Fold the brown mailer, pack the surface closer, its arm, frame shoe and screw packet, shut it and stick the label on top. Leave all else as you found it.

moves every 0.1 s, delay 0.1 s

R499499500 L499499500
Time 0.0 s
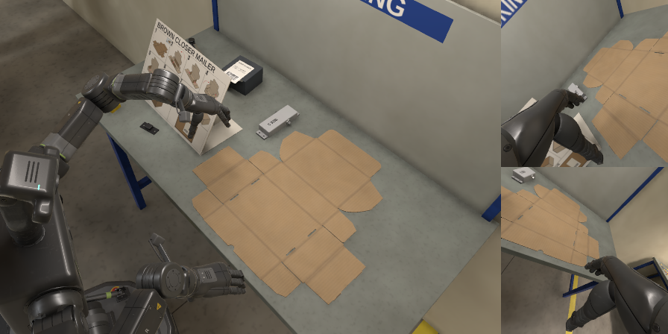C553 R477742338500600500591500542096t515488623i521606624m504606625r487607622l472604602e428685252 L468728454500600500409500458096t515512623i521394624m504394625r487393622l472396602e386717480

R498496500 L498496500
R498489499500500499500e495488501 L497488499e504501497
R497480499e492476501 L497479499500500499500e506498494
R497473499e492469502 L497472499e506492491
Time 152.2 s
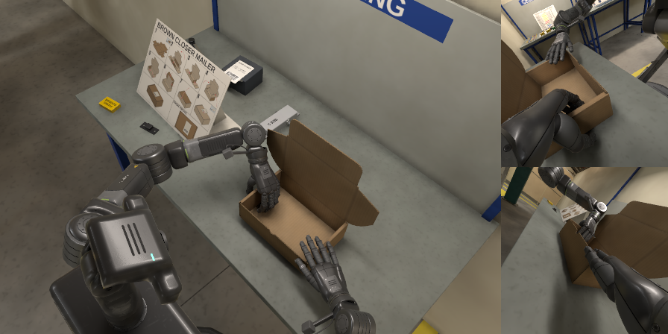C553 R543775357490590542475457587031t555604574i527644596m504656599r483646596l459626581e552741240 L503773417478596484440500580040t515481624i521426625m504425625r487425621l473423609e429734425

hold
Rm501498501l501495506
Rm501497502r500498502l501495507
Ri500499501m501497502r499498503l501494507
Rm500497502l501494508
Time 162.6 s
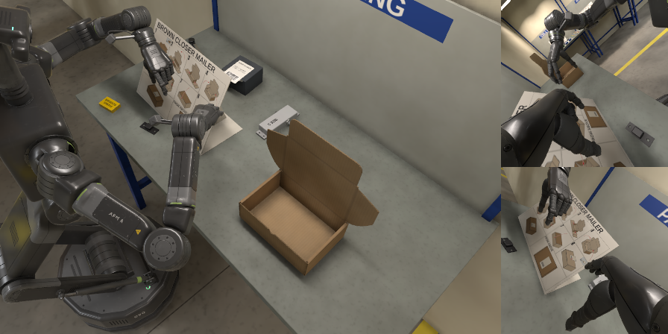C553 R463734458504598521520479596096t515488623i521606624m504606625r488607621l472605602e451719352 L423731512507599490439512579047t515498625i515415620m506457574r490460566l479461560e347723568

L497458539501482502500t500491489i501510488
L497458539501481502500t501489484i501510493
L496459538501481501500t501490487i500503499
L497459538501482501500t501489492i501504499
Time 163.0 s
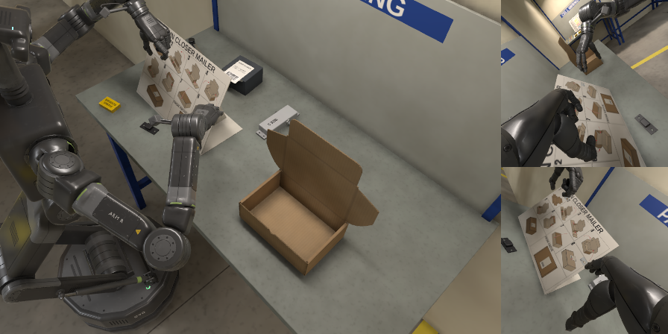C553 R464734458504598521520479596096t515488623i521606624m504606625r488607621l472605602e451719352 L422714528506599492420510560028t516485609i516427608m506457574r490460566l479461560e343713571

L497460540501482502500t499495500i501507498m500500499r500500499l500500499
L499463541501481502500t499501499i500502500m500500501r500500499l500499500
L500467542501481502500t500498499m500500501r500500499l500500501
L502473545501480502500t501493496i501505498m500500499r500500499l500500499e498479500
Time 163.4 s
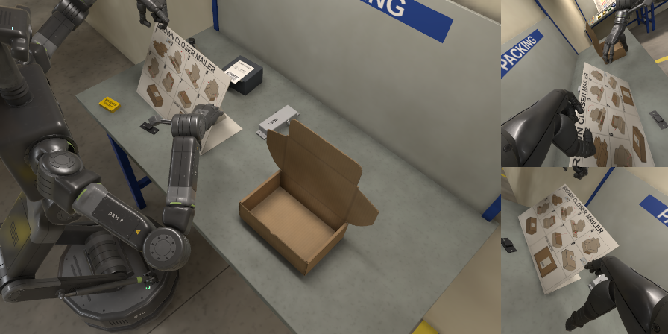C553 R463734458504598521520479596096t515488623i521606624m504606625r488607621l472605602e451719352 L422699545505600495407507536023t516481607i517430608m506457575r490460566l479461559e342704571

L505481546501480501500t501499499i500499500m500500499r500500501l500501500
L508492548501481501500t500498499i500502499r500500501
L511503549501482501500t500502501i499496501m500500501l500500501
L514513550501482501500
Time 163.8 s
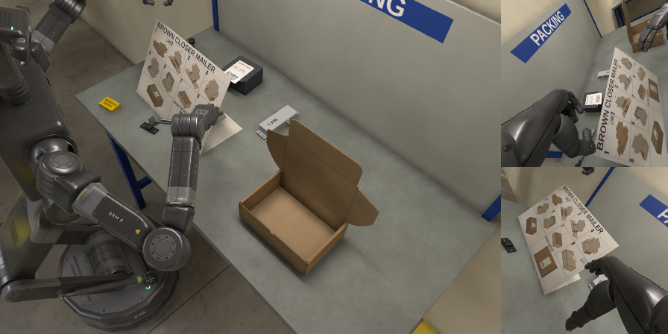C553 R463734458504598521520479596096t515488623i521606624m504606625r488607621l472605602e451719352 L425695565504600496401505510018t516477606i517431607m506457574r490460566l479461559e342699571

L516522547501484500500
L516529543502486500500
L517534540502487500500
L517539537501488500500
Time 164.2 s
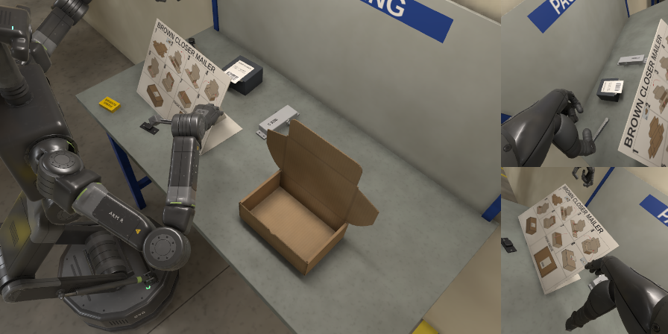C553 R463734458504598521520479596096t515488623i521606624m504606625r488607621l472605602e451719352 L432706584504600498401504488020t517478606i517429607m506457574r490460566l478461560e344702571

L516541534501490500500
L515544531501491500500e504513499
L513546528501492500500
L509537520501494500500
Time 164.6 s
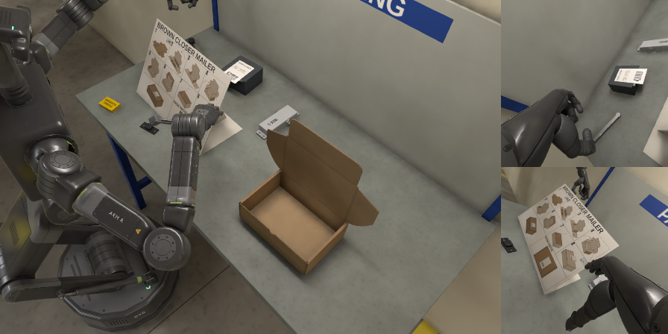C553 R463734458504598521520479596096t515488623i521606624m504606625r488607621l472605602e451719352 L438724598504600498403503475020t517478606i517429607m506457574r490460566l478461560e346708570

L504518508
hold
hold
hold
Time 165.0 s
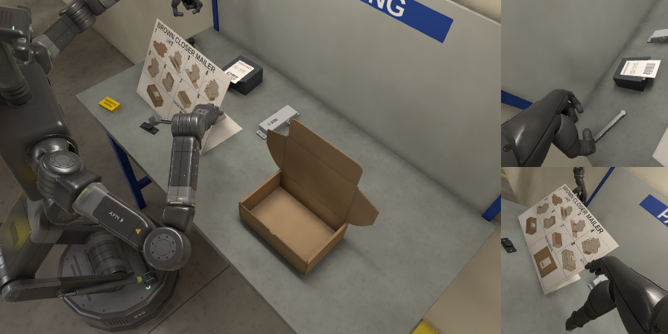C553 R463734458504598521520479596096t515488623i521606624m504606625r488607621l472605602e451719352 L439728600504600499404503473020t517478606i517429607m506457574r490460566l478461560e347710570

hold
hold
L500499499
L500499498
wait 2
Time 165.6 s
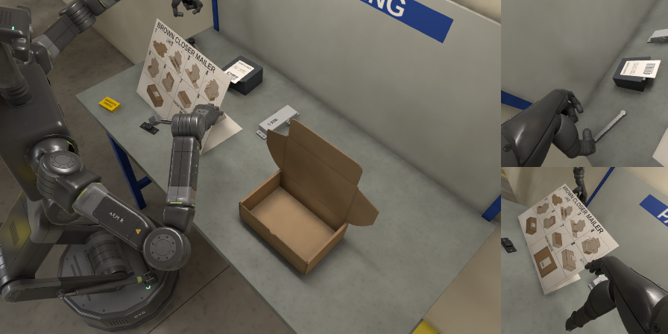C553 R463734458504598520520479596096t515488623i521606624m504606625r488607621l472605602e451719352 L440728600504600499404503473020t517478606i517429607m506457574r490460566l478461560e347710570

L500501501500499500500
L502513510500494501500
L504526520500490502500
L506535524501488502500
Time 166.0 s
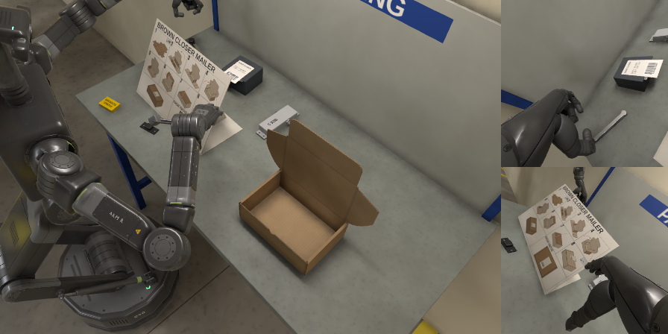C553 R463734458504598521520479596096t515488623i521606624m504606625r488607621l472605602e451719352 L440732603503600499405502467020t517478606i517429607m506457574r490460566l478461560e349711569

L506538522501488502500
L505540514501492501500
L504542506500495501500
L505543499
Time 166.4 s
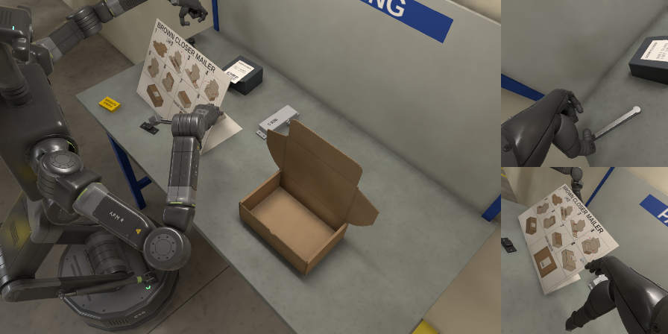C553 R464734458504598520520479596096t515488623i521606624m504606625r488607621l472605602e451719352 L443749611500600500411500455020t517478606i517429607m506457574r490460566l478461560e352717568

L505541496
L502525497501500499500
hold
hold
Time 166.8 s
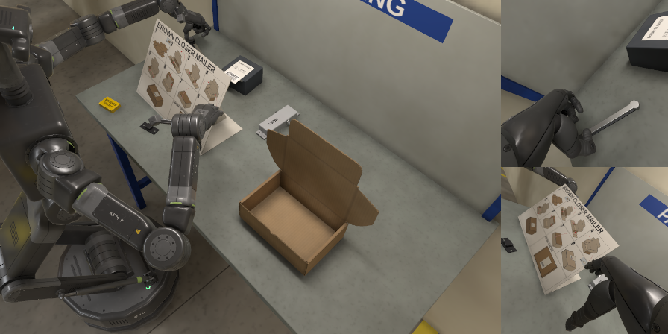C553 R464734458504598520520479596096t515488623i521606624m504606625r488607621l472605602e451719352 L445763610500600500411500454020t517478606i517429607m506457574r490460566l478461560e352722567

L499498499
hold
L499507500
L499521501e500506498
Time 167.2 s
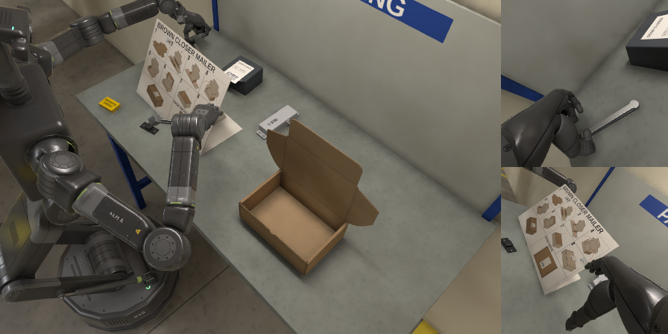C553 R463734458504598521520479596096t515488623i521606624m504606625r488607621l472605602e451719352 L445763610500600500411500454020t517478606i517429607m506457574r490460566l478461560e352723566

L499533500e501510497
L499537500
L499531499
L499519500
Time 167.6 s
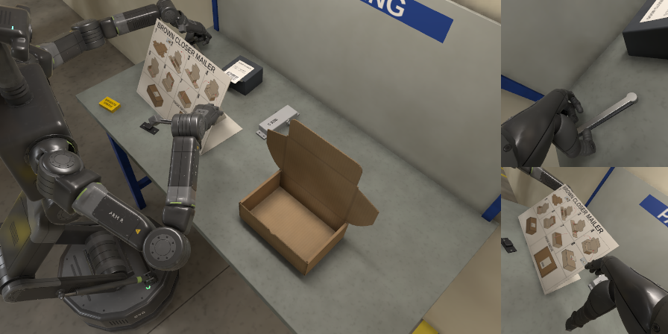C553 R463734458504598521520479596096t515488623i521606624m504606625r488607621l472605602e450719352 L445776610500600500411500454020t517478606i517429607m506457574r490460566l478461560e353728565

L499508500
L499505499
L499504499
hold
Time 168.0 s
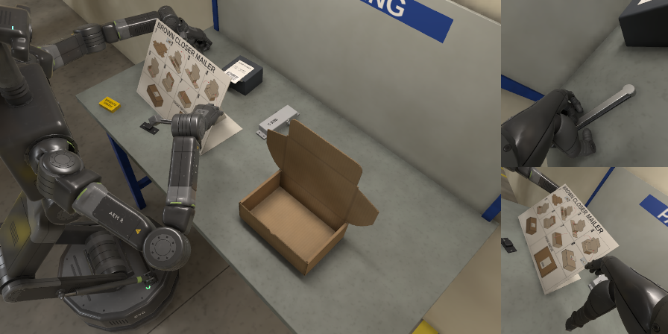C553 R463734458504598521520479596096t515488623i521606624m504606625r488607621l472605602e450719352 L445781610501600500411500454020t517478606i517429607m506457574r490460566l478461560e353729564

Li500499501
hold
hold
Lt501495500i501504501
Li500504501
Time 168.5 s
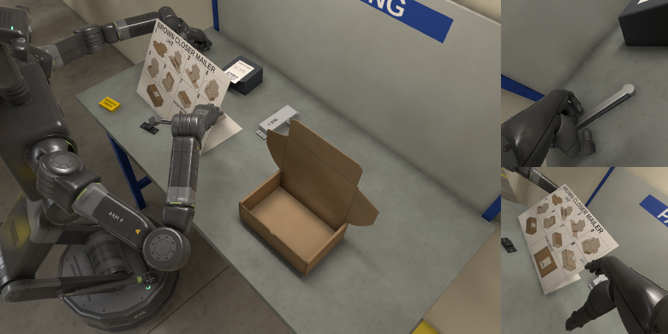C553 R463734458504598521520479596096t515488623i521606624m504606625r488607621l472605602e451719352 L445781610501600500411501454019t517477606i517429607m506457574r490460566l478461560e353729564

hold
Li500504500
Li500504501
Lt500498501i500504501
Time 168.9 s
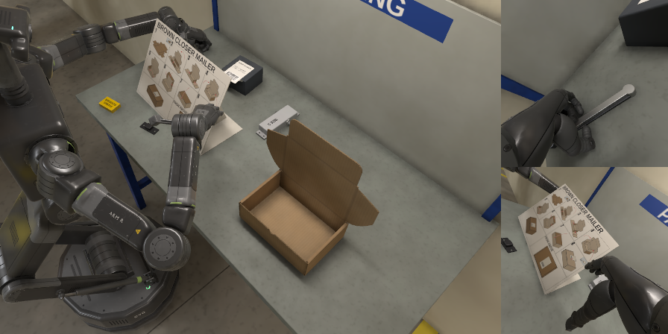C553 R463734458504598521520479596096t515488623i521606624m504606625r488607621l472605602e451719352 L445781610501600500411501454012t517473606i518435607m506457574r490460566l478461560e353729564

Lt500497501i500504501
Lt500496500i500504500
Lt500496500i500505500
Lt500497500i500500501
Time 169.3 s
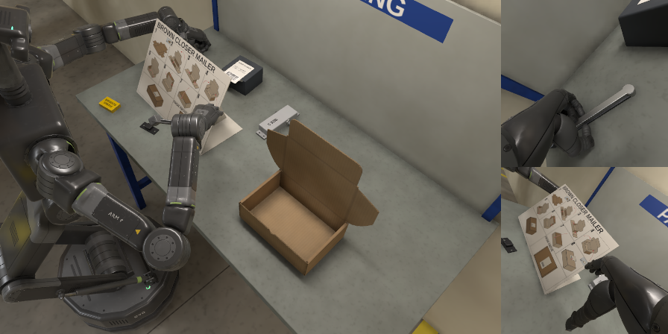C553 R464734458504598521520479596096t515488623i521606624m504606625r488607621l472605602e451719352 L445780610501600500411501454007t517469606i518439607m506457574r490460566l478461560e353729564

Lt500501500i500501500
Lt501493496i502508496m500500498r500500498l501500498
Lt502484492i503516491m500500497r500500497l501500497
Lt503478488i505520487m500500497
Li503520487m500500497r500500497l501500497
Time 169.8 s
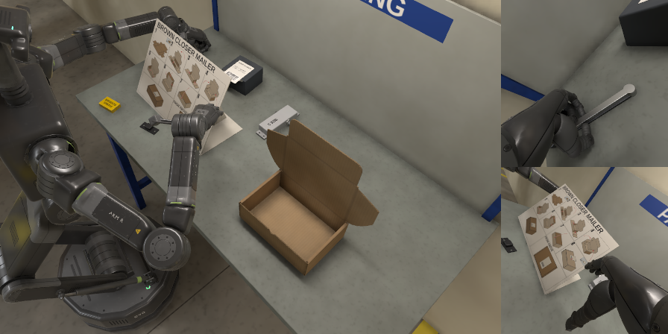C553 R463734458504598521520479596096t515488623i521606624m504606625r488607621l472605602e451719352 L445781610501600500412501453005t518468606i520440607m506457572r490460564l479461557e353729564

Lt502477487i503522486m500500497r500500497
Lm500500497l501500498
Lm500500497r500500497l500500498
hold
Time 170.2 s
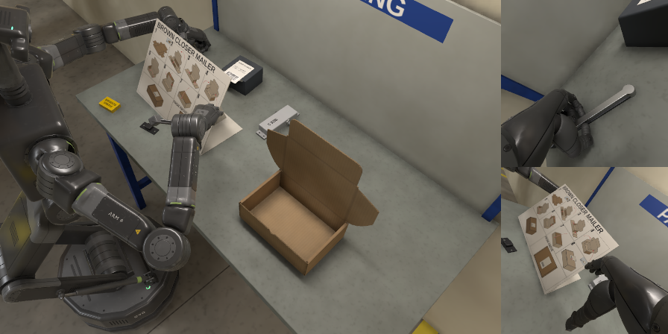C553 R463734458504598521520479596096t515488623i521606624m504606625r488607621l472605602e451719352 L445780610501600500411501454005t517468607i518440608m506456568r490460560l479461554e353729564

Li505522485m500500497r500500497l500500498
L499497500
L498493500t504477486m500500497r500499498l500499498
L499488500
L499482499
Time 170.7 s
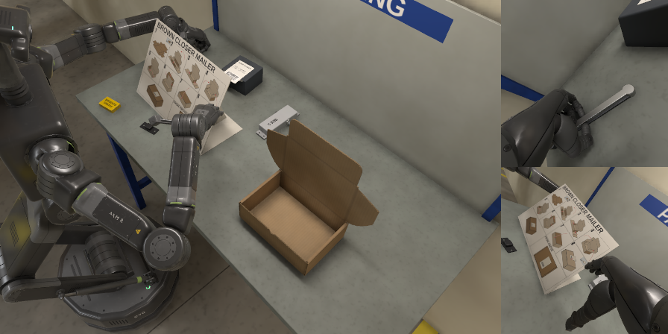C553 R464734458504598520520479596096t515488623i521606624m504606625r488607621l472605602e451719352 L444780610500600500411500454005t518468607i518440608m506456565r491460558l479460552e353728565

L499474499t502476484m500499499r499499499l500499499
L499466499
L500461499
L500463499m500499499r500498499l500499500
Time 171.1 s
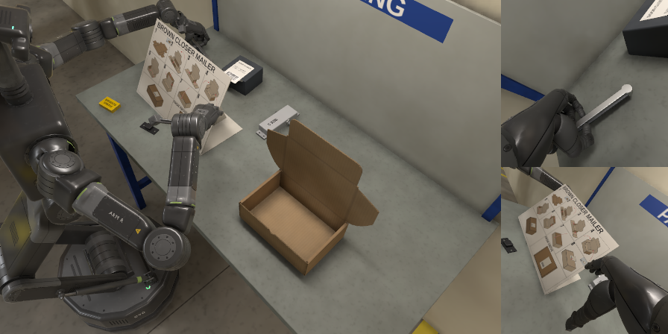C553 R463734458504598521520479596096t515488623i521606624m504606625r488607621l472605602e450719352 L444769610500600500411501454005t519469608i518441608m506456563r490459557l478459551e352724566

L499475499
hold
hold
hold
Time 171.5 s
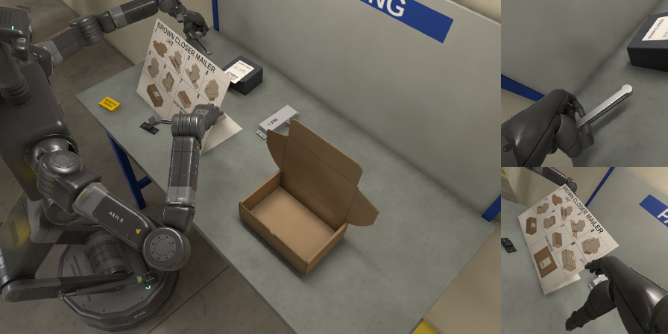C553 R463734458504598521520479596096t515488623i521606624m504606625r488607621l472605602e450719352 L444761610500600500411500454006t519468608i518441608m506455562r490457556l478458551e352722567

R506500483499495500500 L492497501500507500500
R513501467497490500500 L484495502500513500500
R517501458496489500500 L479494503500516500500
R517502458496488500500 L480494502500517500500
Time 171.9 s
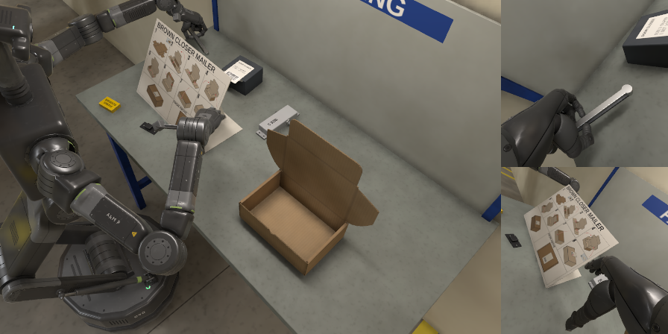C553 R467734450503598518512482598096t515488623i521606624m504606625r488607621l472605602e446716345 L441760611500600500407500464006t519468608i518441608m506455562r490457556l478458551e348722568

R518502459496488500500 L480496503500517500500
R518502460496488500500 L480496503500516500500
R517502460496488500500 L479496502500516500500
R515502463497489500500 L477495497499516500500e486497504
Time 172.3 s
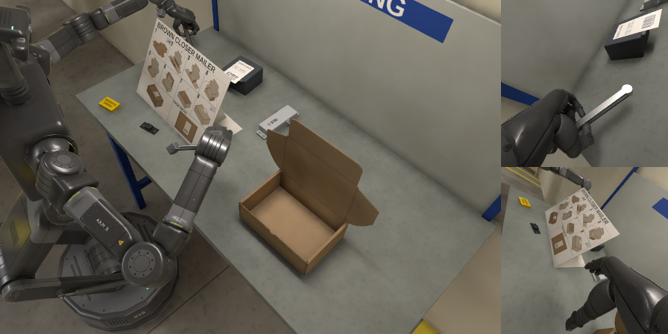C553 R474736432500599513495487599096t515488623i521606624m504606625r488607621l472605602e441714338 L432759613500600501401500488006t519468608i518441608m506455562r490457556l478458551e344722569

R509501476498493500500 L473495490499516500500e478498505
R503500490 L470495483500516500500
L466496477500517500500
R499499500 L464496473499516500500
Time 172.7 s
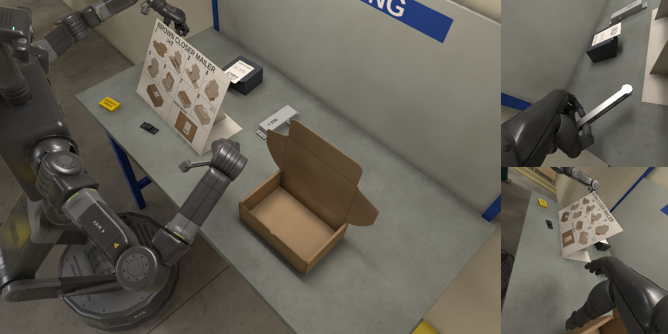C553 R478736424499599511486489598096t515488623i521606624m504606625r488607621l472605602e440714337 L421758608500600501401500511006t519468608i518441608m506455562r490457556l478458551e332722571

L464496471499516500500
L464496470499517500500
L463496469499517501500
L463495469499515501500
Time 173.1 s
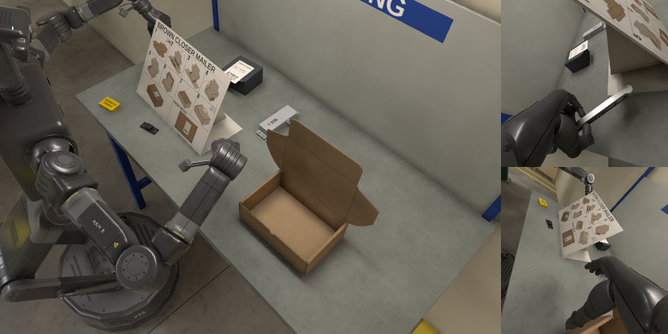C553 R478736424499599511487489599096t515488623i521606624m504606625r488607621l472605602e440714337 L406757596501600500406501535006t519468608i518441608m506455562r490457556l478458551e316721571

L464495466499512500500
L465495463500509500500
L468494460500503500500
L472492458499497501500
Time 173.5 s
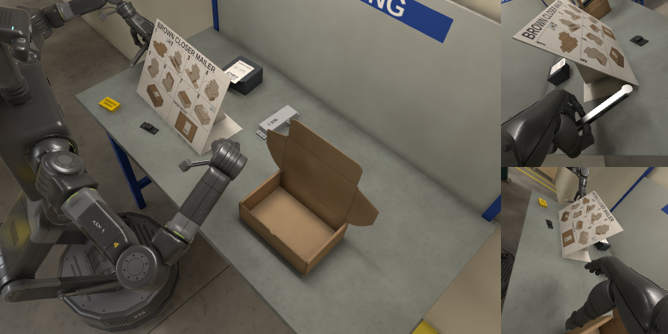C553 R478736424499599511487489599096t515488623i521606624m504606625r488607621l472605602e440714337 L392756582501600501413500549006t519468608i518441608m506455562r490457556l478458551e299715568

L475492456499492501500
L477492455499488500500
L478492454499486500500e466461479
L479491454499485500500
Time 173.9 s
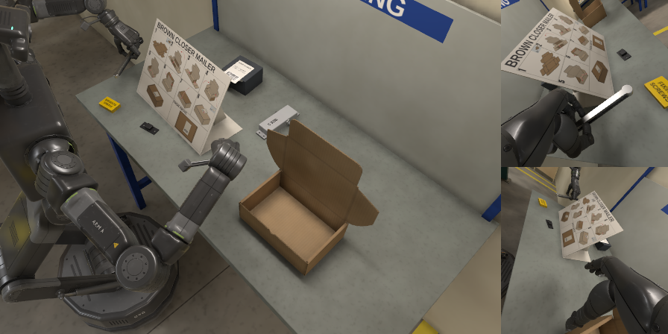C553 R478736424499599511487489599096t515488623i521606624m504606625r488607621l472605602e440714337 L381753565500600501407500538006t519468608i518441608m506455562r490457556l478458551e283699561

L479491454499485500500t501476482
L480492457499487500500
L488494473499492500500
L496497490
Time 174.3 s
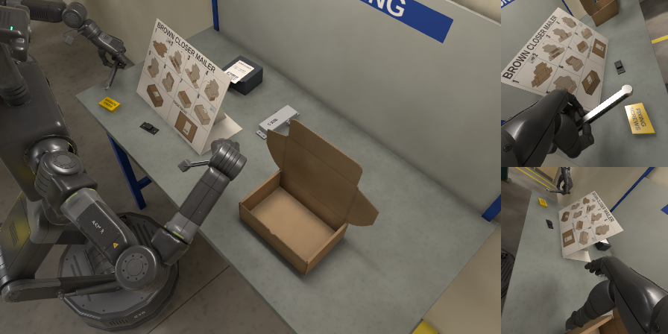C553 R477736424499599511487489599096t515488623i521606624m504606625r488607621l472605602e440714337 L373750547500600501402500519006t519468608i518440608m506455562r490457556l478458551e273687551

hold
hold
hold
hold
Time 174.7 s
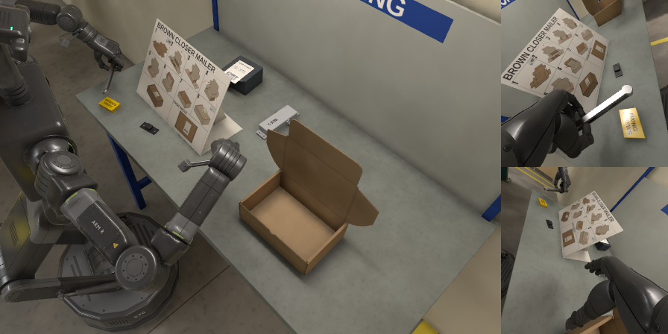C553 R478736424499599511487489599096t515488623i521606624m504606625r488607621l472605602e440714337 L373750546500600500402500518005t519468608i518440609m506455562r490457556l478458551e273687551

R501500500 L501498501
R502500500
L501499501
hold
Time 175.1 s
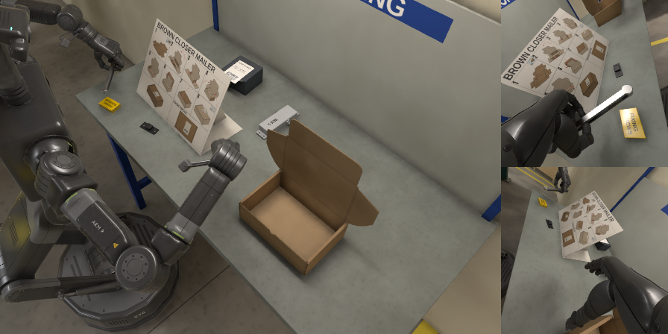C553 R478736424499599511487489599096t515488623i521606624m504606625r488607621l472605602e440714338 L373750546500600500402500518005t519468608i518440609m506455562r490457556l478458551e273687552

hold
hold
B500498500
B500494501
B500487503
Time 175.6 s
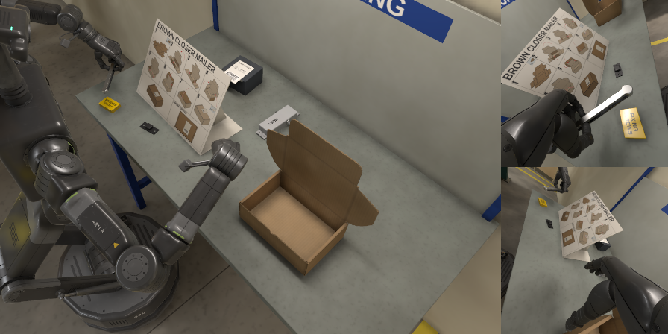C553 R478736424499599510486490599096t515488623i521606624m504606625r488607621l472605602e441714337 L373750546500600500402500518005t519468608i518440609m506455562r490457556l478458551e274687551

B501479504
B501472505
R503501497500500501500 B501466506
B501460507
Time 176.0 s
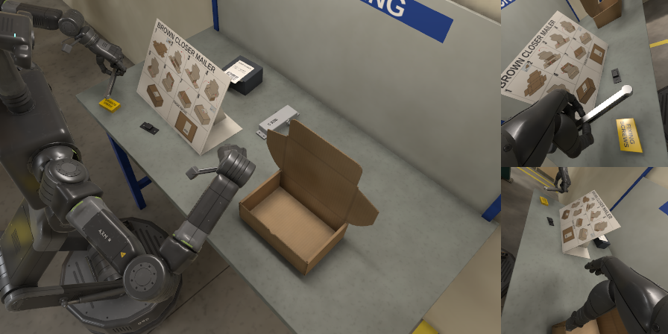C553 R485736416499599510485489598096t515488623i521606624m504606625r488607621l472605602e448714329 L378750536500600500401500517005t519468608i518440609m506455562r490457556l478458551e278687540

B502454508
B502449509
B502444510
B502441511
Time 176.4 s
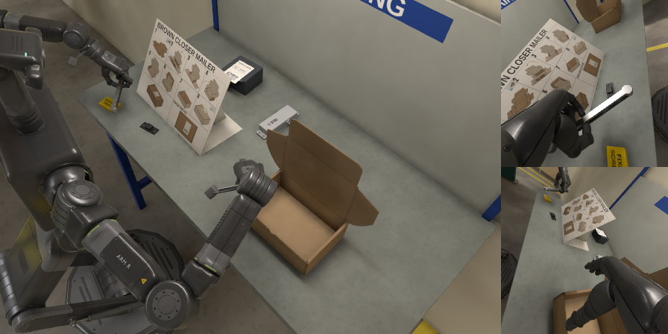C553 R497736401498599510482490598096t515488623i521606624m504606625r488607621l472605602e464714313 L387750519500600500401500514005t519468608i518440609m506455562r490457556l478458551e288687520

B503438512
R501500499 B503436512
B503433512
B502433512
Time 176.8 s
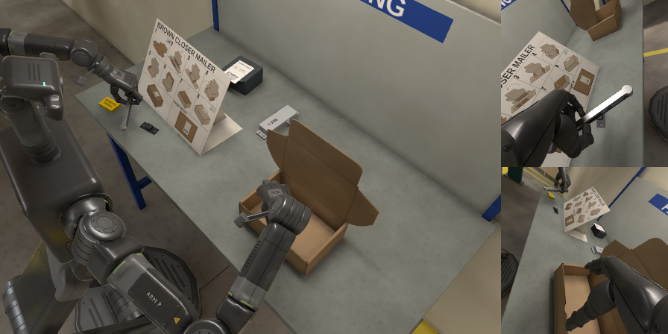C553 R514736383498599510479490597096t515488623i521606624m504606625r488607621l472605602e484714294 L399750496500600500401500510005t519468608i518440609m506455562r490457556l478458551e300687494

B502432512
B503433512
L500499501t500477483 B503433512
B502436512
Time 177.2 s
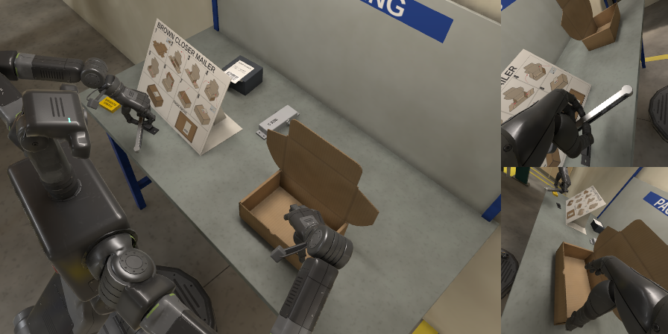C553 R532736364497599510475489596096t515488623i521606624m504606625r488607621l472605602e505714274 L413750473500600500400500507005t518468608i518440609m506455562r490457556l478458551e314687467

B502439511
B502443510
B502447510
B502451509
